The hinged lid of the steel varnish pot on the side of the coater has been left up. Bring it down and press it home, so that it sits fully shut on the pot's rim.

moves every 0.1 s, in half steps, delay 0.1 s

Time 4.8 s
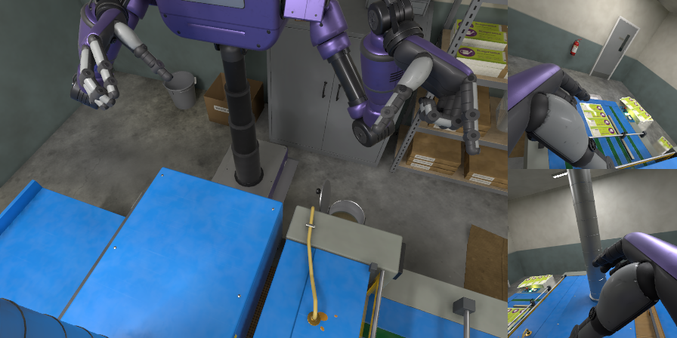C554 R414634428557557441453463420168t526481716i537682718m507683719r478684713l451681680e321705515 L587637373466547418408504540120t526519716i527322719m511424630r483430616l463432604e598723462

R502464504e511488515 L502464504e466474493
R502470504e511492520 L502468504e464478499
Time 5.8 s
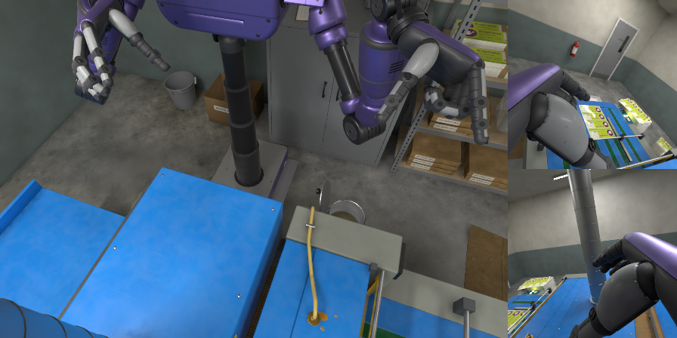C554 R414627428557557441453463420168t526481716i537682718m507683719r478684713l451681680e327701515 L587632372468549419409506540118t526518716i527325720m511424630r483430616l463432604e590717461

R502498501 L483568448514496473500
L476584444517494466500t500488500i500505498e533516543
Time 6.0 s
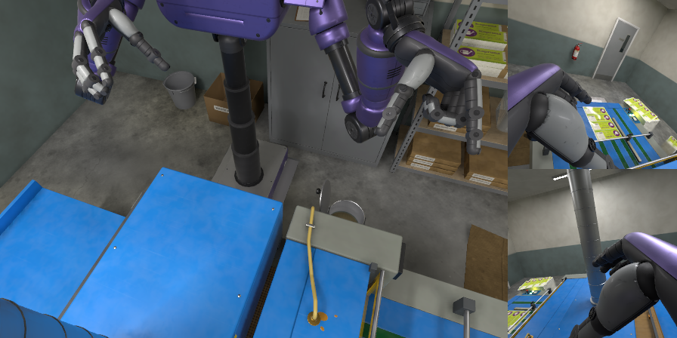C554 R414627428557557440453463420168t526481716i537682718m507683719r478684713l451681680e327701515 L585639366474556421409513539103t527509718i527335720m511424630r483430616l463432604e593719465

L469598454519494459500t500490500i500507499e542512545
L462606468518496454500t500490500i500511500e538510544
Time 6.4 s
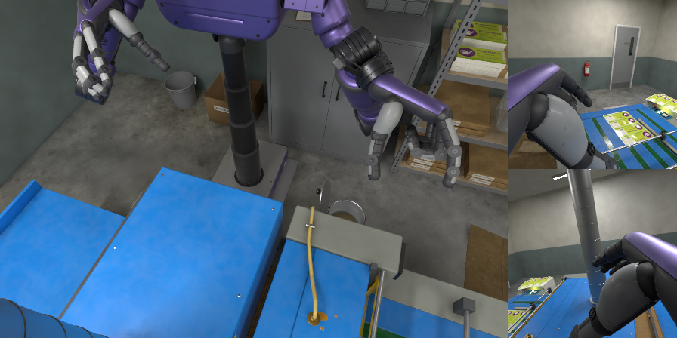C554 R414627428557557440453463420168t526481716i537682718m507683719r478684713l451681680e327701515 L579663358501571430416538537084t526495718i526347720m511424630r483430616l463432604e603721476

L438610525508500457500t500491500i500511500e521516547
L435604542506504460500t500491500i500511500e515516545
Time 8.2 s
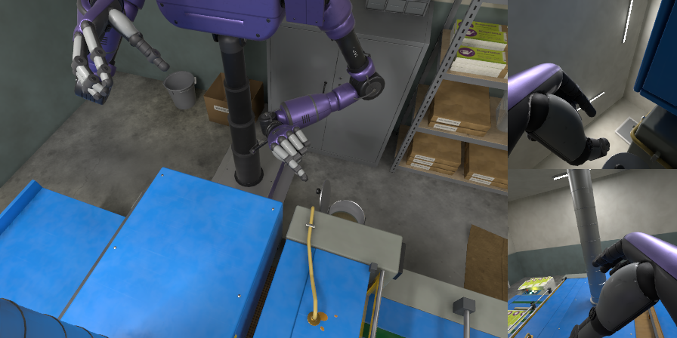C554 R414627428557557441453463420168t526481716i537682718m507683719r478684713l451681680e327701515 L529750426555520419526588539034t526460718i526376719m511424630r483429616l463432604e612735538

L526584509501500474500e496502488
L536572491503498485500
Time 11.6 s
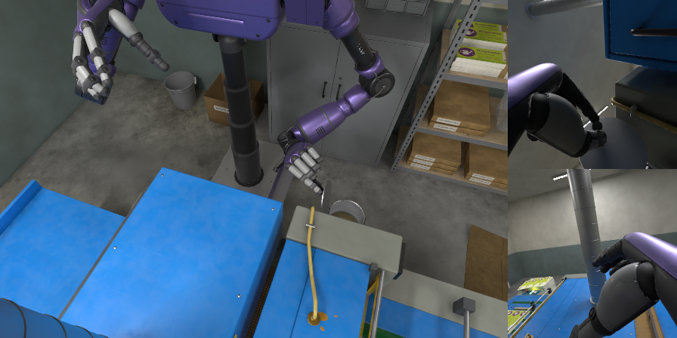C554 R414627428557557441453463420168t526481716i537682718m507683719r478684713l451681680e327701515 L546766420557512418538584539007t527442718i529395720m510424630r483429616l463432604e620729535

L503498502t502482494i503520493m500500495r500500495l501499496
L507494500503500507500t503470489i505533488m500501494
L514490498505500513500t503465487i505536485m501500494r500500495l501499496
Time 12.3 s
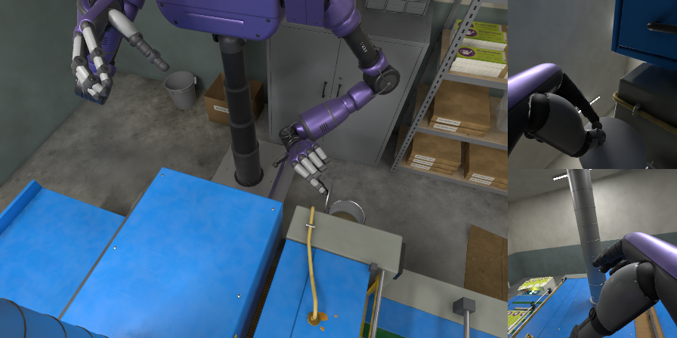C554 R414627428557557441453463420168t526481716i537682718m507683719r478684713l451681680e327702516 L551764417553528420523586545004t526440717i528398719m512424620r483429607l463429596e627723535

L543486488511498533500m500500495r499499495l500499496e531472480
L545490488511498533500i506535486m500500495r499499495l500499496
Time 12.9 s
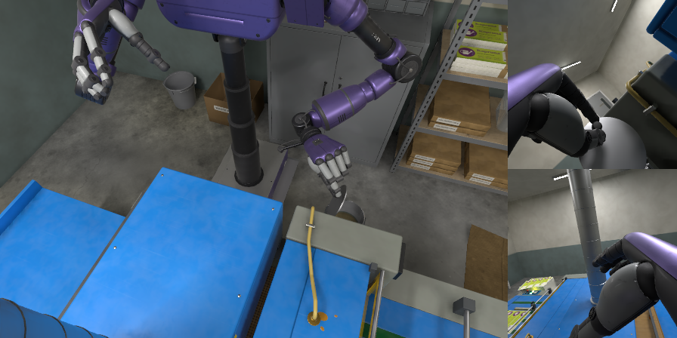C554 R414627428557557440453463420168t526481716i537682718m507683719r478684713l451681680e327702516 L564763412534558426489580559004t526440717i528398719m512422611r483427599l462427589e644706533

L545508488510498531500e531458478
L545510488510498531500e531454473
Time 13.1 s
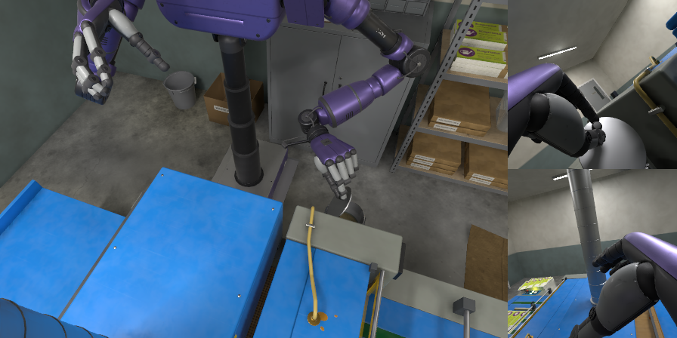C554 R414627428557557440453463420168t526481716i537682718m507683719r478684713l451681680e327702516 L568764411526566430478575563005t526440717i528398719m512421610r482426598l462427589e650698531

L545514488512496531500e529452474
L543516488514496532500
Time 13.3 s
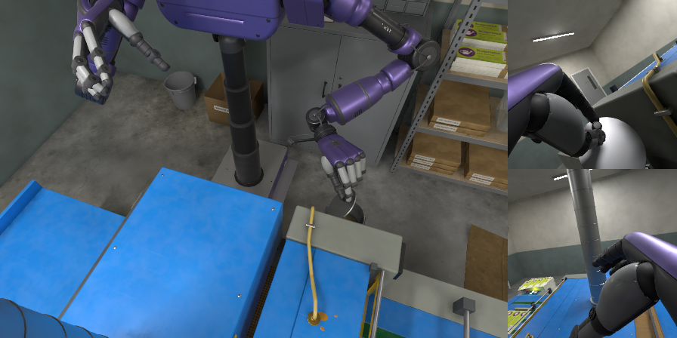C554 R414627428557557440453463420168t526481716i537682718m507683719r478684713l451681680e327702516 L572766409516572433469569566005t526440717i528398719m512421610r482426598l462427589e655689529

L543518488512496531500
L543522488512498531500
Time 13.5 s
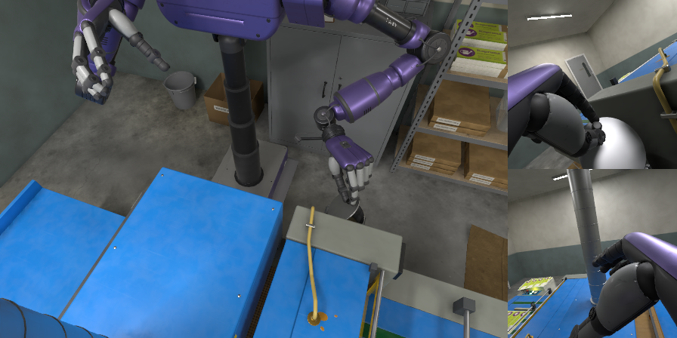C554 R414627428557557440453463420168t526481716i537682718m507683719r478684713l451681680e327702516 L576769408506577437460560569005t525440717i528398719m512421610r482426598l462427589e659680526

L540526489512498531500
L539528491515496530500e515448464
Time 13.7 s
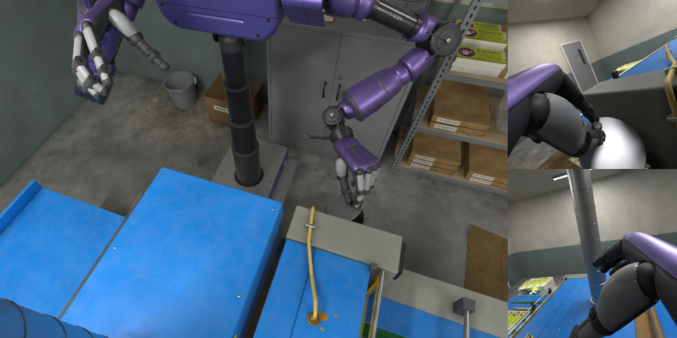C554 R414627428557557440453463420168t526481716i537682718m507683719r478684713l451681680e327702516 L579772406495581441453550572005t525440717i528398719m512421610r482426598l462427589e663670523

L536530491515496530500e513450465
L533532492514498529500e507460473
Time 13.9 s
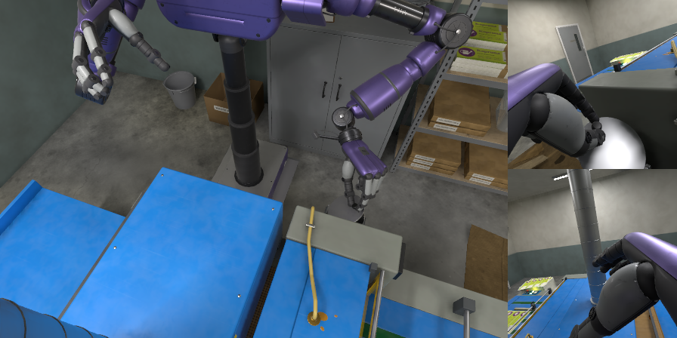C554 R414627428557557440453463420168t526481716i537682718m507683719r478684713l451681680e327702515 L582775405485583446447539575005t525440717i527398719m512421610r482426598l462427589e665661519

L529532494512498528500e503488502
L525530496512498528500e500518534
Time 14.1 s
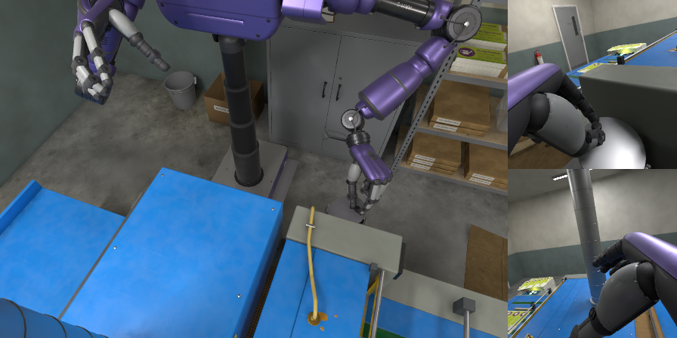C554 R414627428557557440453463420168t526481716i537682718m507683719r478684713l451681680e327701516 L584779404474583450443528577005t525440717i527398719m512421610r482426598l462427589e667656520

L521526498509496526500e498536548
L517522500508496523500e493542541
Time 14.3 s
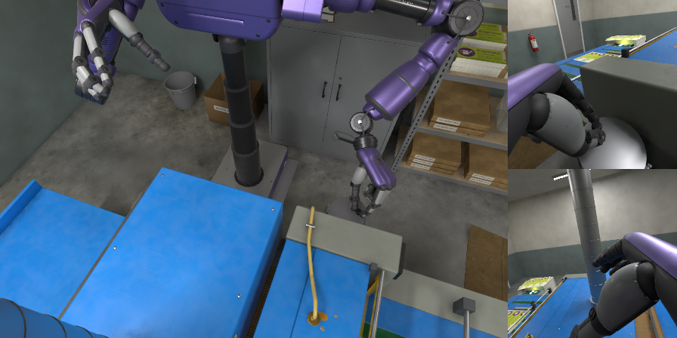C554 R414628428557557441453463420168t526481716i537682718m507683719r478684713l451681680e327702515 L586783403465582454440518578005t526440717i528398719m512421610r482426598l462427589e667658528

L513520499507498517500e491538526
L512518501504498515500e493530507
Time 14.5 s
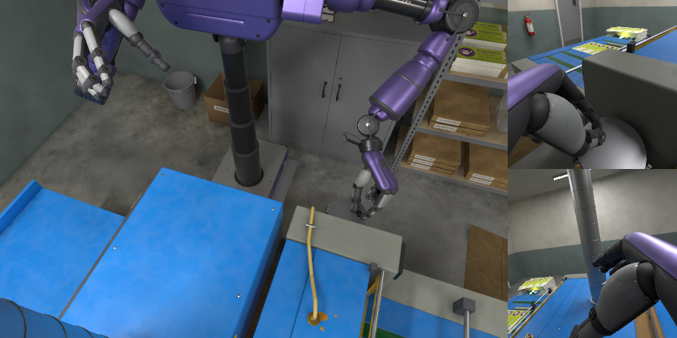C554 R414627428557557441453463420168t526481716i537682718m507683719r478684713l451681680e327701515 L587786403458580457438509578005t526440717i528398719m512421609r482426598l462427589e666661534

L509514501504498515500e492526497
L509512501504498512500t505466487r500499499e493524493
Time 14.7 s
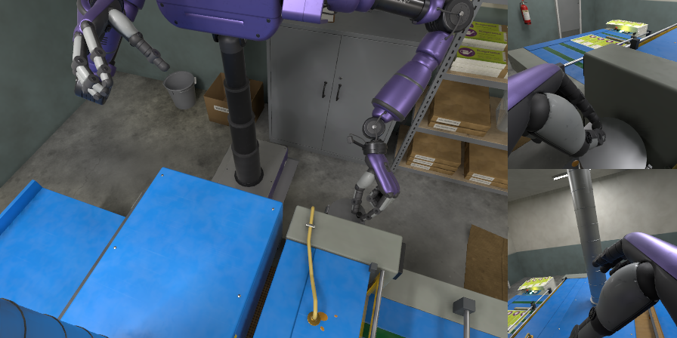C554 R414628428557557441453463420168t526481716i537682718m507683719r478684713l451681680e327701515 L588788403453578459438504578005t526440717i528398719m512421609r482426598l462427589e666663537

L506510502503498507500e492524487
L503516502e490532483
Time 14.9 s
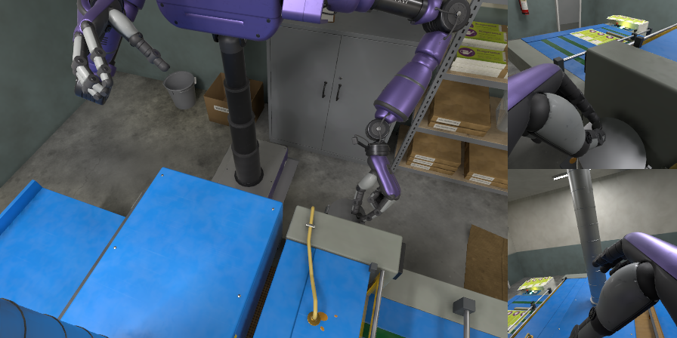C554 R414627428557557441453463420168t526481716i537682718m507683719r478684713l451681680e327701515 L588788403450576460438500578005t526441717i528399719m512421609r482425598l462427589e665665540

L502520504e490534483
L502524504e489534480
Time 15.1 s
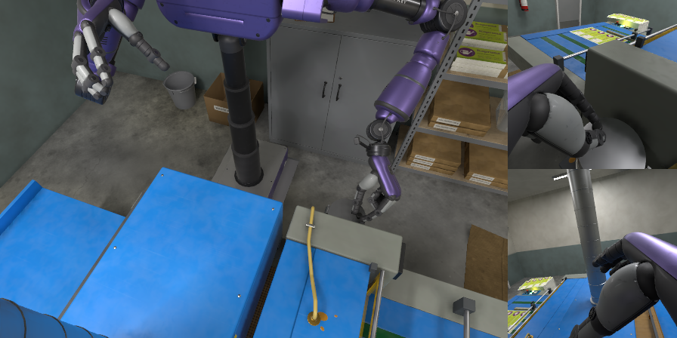C554 R413627429557557441453463420168t526481716i537682718m507683719r478684713l451681680e327701515 L588789403450576459437500578005t526442717i528399719m512421609r482425598l462427589e665667542

Le491528474
hold
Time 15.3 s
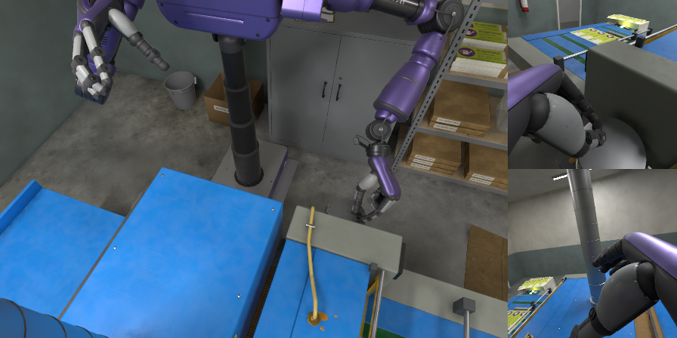C554 R413627429557557440453463420168t526481716i537682718m507683719r478684713l451681680e327701516 L588789403450576459437500578006t526442717i528399719m512421609r482425598l462427589e664668544

hold
L501516506t502482495i503518494
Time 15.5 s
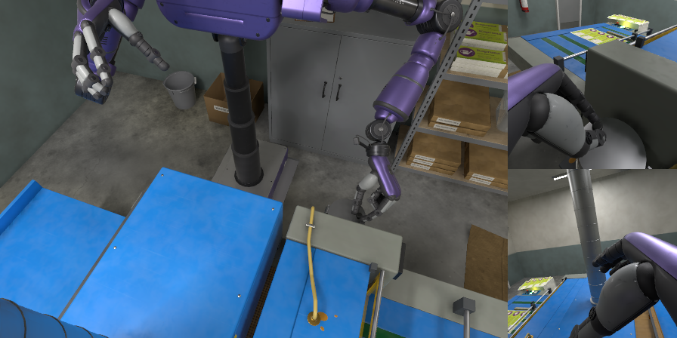C554 R413627429557557440453463420168t526481716i537682718m507683719r478684713l451681680e327701516 L588789403450576459437500578006t526442717i528399719m512421609r482425598l462427589e664668544

L501510506t499500500i500501500l500500501e496518475
L502508504t500502500i500499500l500500501e494522481
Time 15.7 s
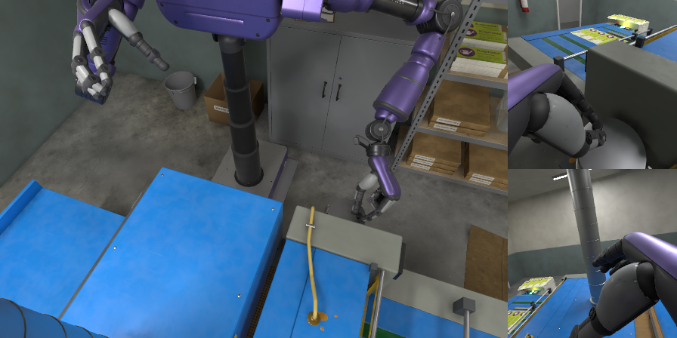C554 R413627428557557440453463420168t526481716i537682718m507683719r478684713l451681680e327702515 L588789403450576459437500578006t526442717i528399719m512421609r482425598l461427589e664669545

L502504504t500502500i500498500l501500500e494520481
L500498503t499503500i500497499l501500500e494518481
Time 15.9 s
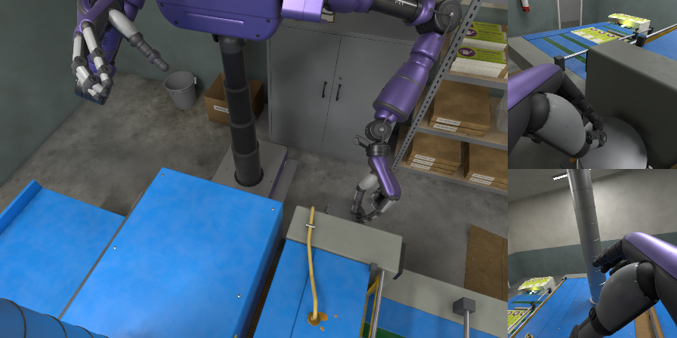C554 R414628428557557441453463420168t526481716i537682718m507683719r478684713l451681680e327701515 L589789403450577460437500578009t527444717i528397720m512421609r482425598l461427589e663670547

L500496503t499508500i499491499m500501503r500501503l501501503e496516482
L500486503t499518500i498480500m500506508r501506506l500501506e499508480
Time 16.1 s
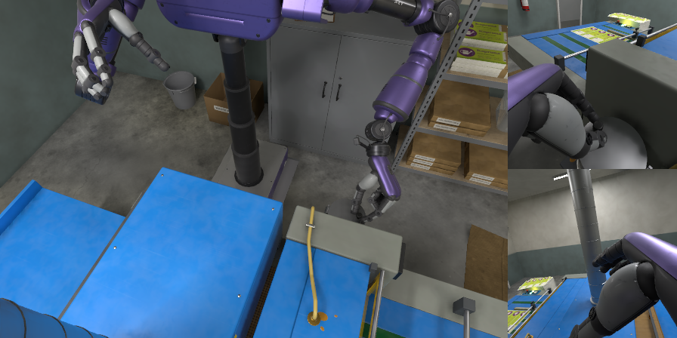C554 R414627428557557441453463420168t526481716i537682718m507683719r478684713l451681680e327701515 L589789403450577460437500578012t527446717i528395719m512421609r482425598l461427589e663671548

L502474504t500514500m499502508r500503510l501502505e501502481
L507460505t500507500m499503508r500501506l502504506e503496492
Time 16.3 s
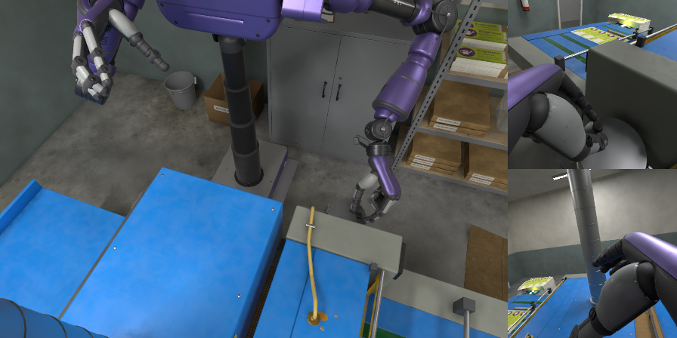C554 R414628428557557441453463420168t526481716i537682718m507683719r478684713l451681680e327701515 L589787403450577460437500578028t526457717i526381719m512425615r483429603l461428594e663671550

L511448505i500498500m499500511r500501504l502503506e502494501
L518438506m500499508r500500504l501500503e501490508
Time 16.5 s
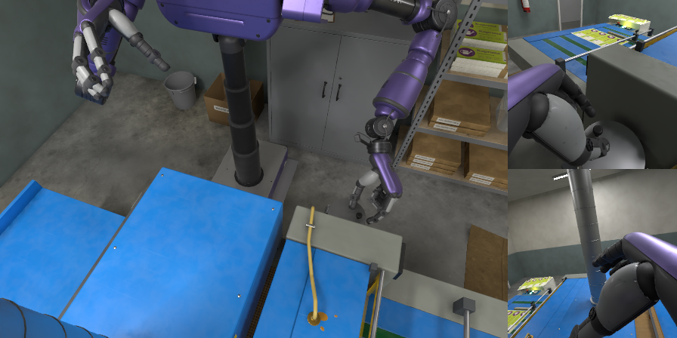C554 R414627428557557441453463420168t526481716i537682718m507683719r478684713l451681680e327701515 L590782403451577460437500577034t526461717i526376719m511426621r483429608l462431597e663669554

L525436506m500498506r500500504l501500503e502488511
L530444506m500499503r500500504l500500503e503490510
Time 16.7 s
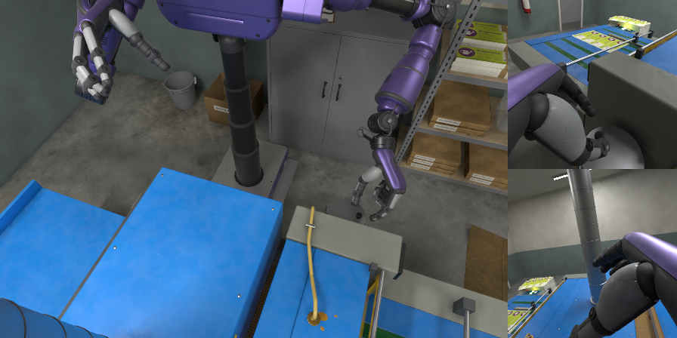C554 R414627428557557441453463420168t526481716i537682718m507683719r478684713l451681680e327701516 L592775404451577460437500577035t526461717i526375719m511425626r483430610l463431600e663667559

L530456506m500499503r500500504l500500503e502494504
L524468505r500500503l500500503e501500496
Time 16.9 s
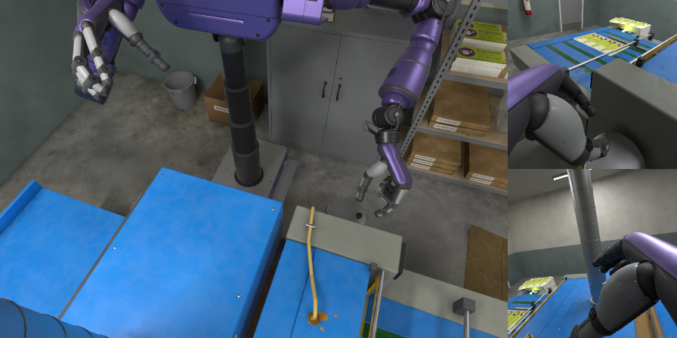C554 R414628428557557441453463420168t526481716i537682718m507683719r478684713l451681680e327702515 L595769404451577460437500577035t526461717i526375719m511425628r483430613l462432602e663664563

L518478503e501506488
L509490504e502510480
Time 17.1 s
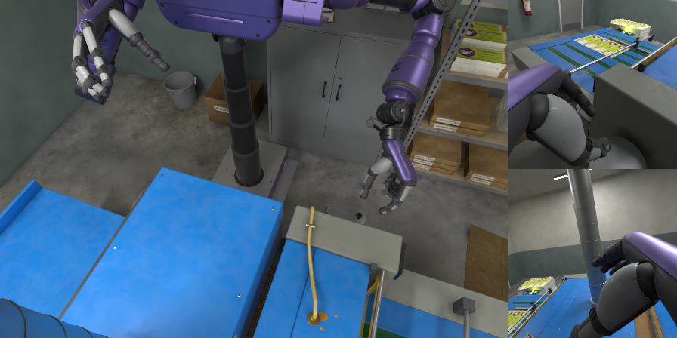C554 R414627428557557441453463420168t526481716i537682718m507683719r478684713l451681680e327701516 L598766404450577460437500578035t526461717i526375719m511424629r483430615l462432604e663663565

Le502514472
hold
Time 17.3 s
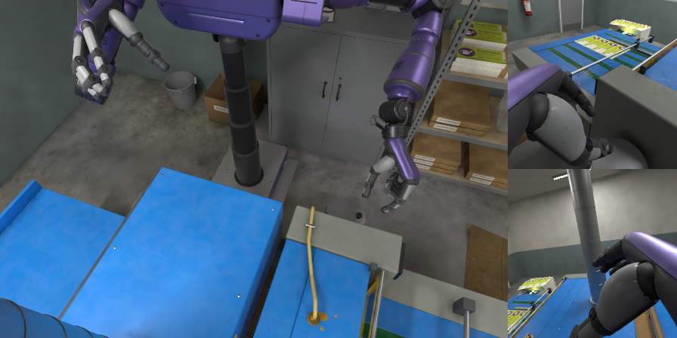C554 R414627428557557441453463420168t526481716i537682718m507683719r478684713l451681680e327701515 L599765404450577460437500578035t526461717i526375719m511424629r483430615l462432604e662664566

hold
hold
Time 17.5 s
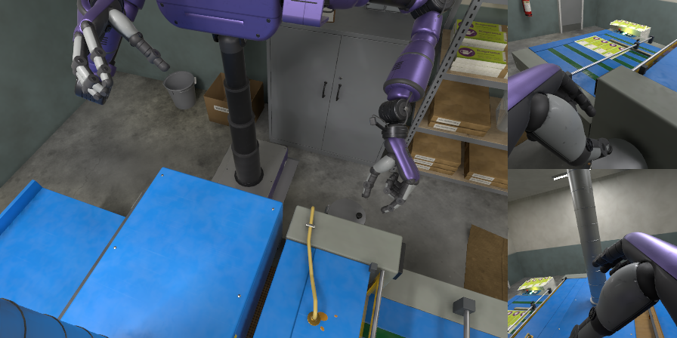C554 R414627428557557441453463420168t526481716i537682718m507683719r478684713l451681680e327701515 L598765404450577460437500578035t526461717i526375719m511424629r483430615l462432604e662664566

hold
L502500504
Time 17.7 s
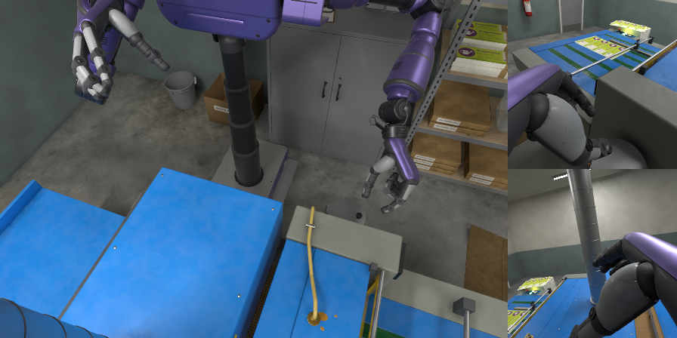C554 R414627428557557441453463420168t526481716i537682718m507683719r478684713l451681680e327701515 L598765404450577460437500578035t526461717i526375719m511424629r483430615l462432604e662664566

L501502506
L499500504
hold
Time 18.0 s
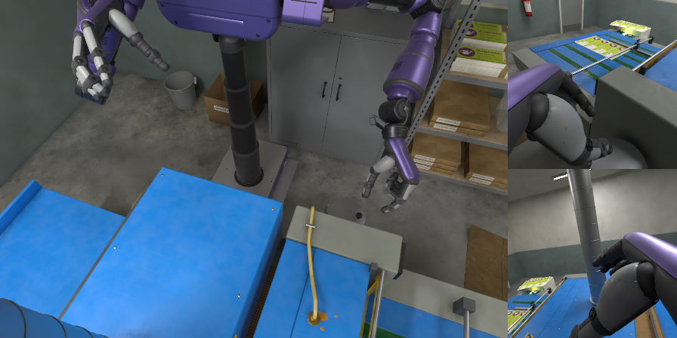C554 R414627428557557441453463420168t526481716i537682718m507683719r478684713l451681680e327701515 L598766405450577460437500578035t526461717i526375719m511424629r483430615l462432604e662664567

hold
hold
